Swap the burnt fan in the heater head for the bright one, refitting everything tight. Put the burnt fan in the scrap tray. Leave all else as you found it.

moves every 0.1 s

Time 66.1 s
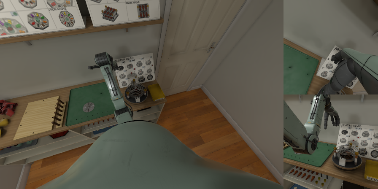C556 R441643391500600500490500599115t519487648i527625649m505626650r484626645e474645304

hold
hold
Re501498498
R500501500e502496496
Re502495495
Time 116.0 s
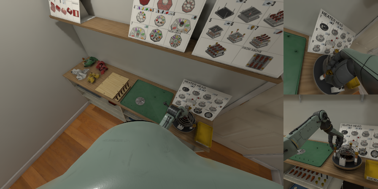C556 R579703329500600499586501550016t520538648i531572650m508573649r486549571e504670246

R501500500501470500500
R501500500501470500500m500495498r500501498
R500500500501470500500
R501500500500470500500
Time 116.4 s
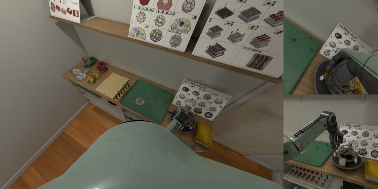C556 R579703328500600500555500583016t520538648i531572650m508573649r486550569e504670245

R501500500500468500500r500502499
R500500501500467501500
R500500501500465501500
R501500501500463501500
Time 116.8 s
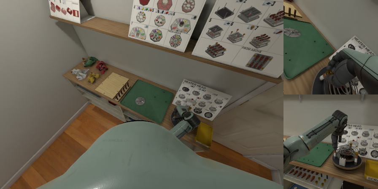C556 R579703329501600500507500600016t520538648i531572650m508573649r486552568e512669251

R501500501500462501500
R500500501499461501500
R500500501499462501500
R500500501499467501500
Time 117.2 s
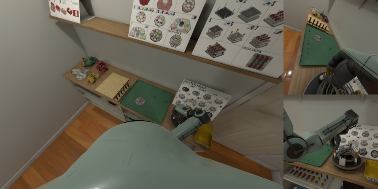C556 R579703328501600500452500588016t520538648i531572650m508573649r486552568e526665258

R500499501500475501500
R499499501500486501500
R499500501
hold
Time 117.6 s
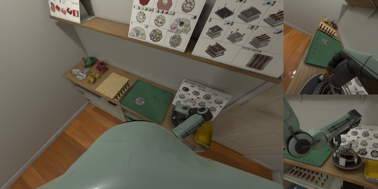C556 R579703328500600501437499578016t520538648i531572650m508573649r486552568e531663262

R499500501499500500500
hold
Rt499510497i499495499m500497499
Rt500503499i500498499m500499499
R499500501499502500500t500499500i500501500m500501500
